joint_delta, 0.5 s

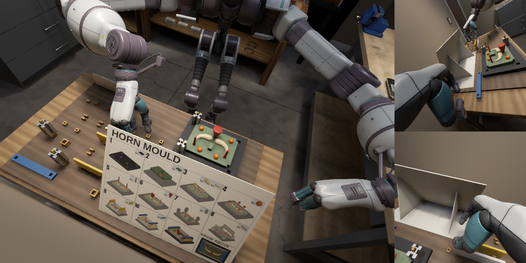R joints 128 57 -83 110 63 -66 80, 822 -199 955, 12 36 -93, 97 -26 3, 23, tips 21 28 153, 23 88 155, 8 54 93. L joints 122 40 -66 54 114 -83 -61, 930 301 956, 3 -13 -99, -26 96 -13, 8, tips 24 -38 133, 26 -79 135, 9 -54 93. Torso joints 272. Base. Camera 1135 -41 1494, -57 1 -82, -16 98 13

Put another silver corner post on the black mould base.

R524522481402524480334499t500500500i500500500m500500500 L501500500499500499500500t500501500i500500500m500500500 B500500500
